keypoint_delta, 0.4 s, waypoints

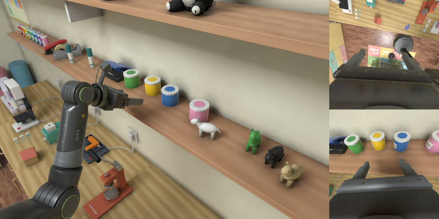R -133 409 657, 52 50 69, 79 2 -61, 88. L -843 264 803, 0 100 0, 77 0 -64, 110. Camera 1034, -2 58 82, 100 3 0

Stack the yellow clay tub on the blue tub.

R507515563506504497502501491 L500500500
